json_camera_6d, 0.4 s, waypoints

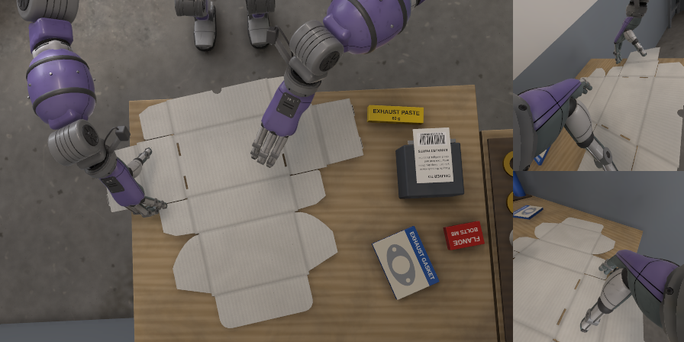R -217 18 1202, 38 -16 91, 22 97 8, 96, tips 15 -12 123, 21 106 124, 4 106 125, -13 107 122. L 40 -99 1133, 1 10 99, 46 -88 9, 96, tips 15 36 106, 21 -129 107, 4 -130 108, -13 -131 104. Base. Camera 2057, -1 -10 -99
{"right": {"position": [-0.217, 0.018, 1.202], "rotation": [0.900, -0.173, -0.401, 0.220, 0.972, 0.075], "gripper": 0.096, "thumb": [0.015, -0.012, 0.123], "index": [0.021, 0.106, 0.124], "middle": [0.004, 0.106, 0.125], "ring": [-0.013, 0.107, 0.122]}, "left": {"position": [0.040, -0.099, 1.133], "rotation": [-0.889, -0.455, 0.053, 0.458, -0.885, 0.088], "gripper": 0.096, "thumb": [0.015, 0.036, 0.106], "index": [0.021, -0.129, 0.107], "middle": [0.004, -0.130, 0.108], "ring": [-0.013, -0.131, 0.104]}, "base": [0.000, 0.000, 0.000]}

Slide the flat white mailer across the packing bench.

{"right": {"position": [-0.217, 0.018, 1.202], "rotation": [0.900, -0.172, -0.400, 0.220, 0.973, 0.075], "gripper": 0.096, "thumb": [0.015, -0.012, 0.123], "index": [0.021, 0.106, 0.124], "middle": [0.004, 0.106, 0.125], "ring": [-0.013, 0.107, 0.122]}, "left": {"position": [0.093, -0.053, 1.141], "rotation": [-0.632, -0.747, 0.206, 0.774, -0.624, 0.110], "gripper": 0.096, "thumb": [0.015, 0.036, 0.106], "index": [0.021, -0.129, 0.107], "middle": [0.004, -0.131, 0.108], "ring": [-0.013, -0.131, 0.105]}, "base": [0.000, 0.000, 0.000]}
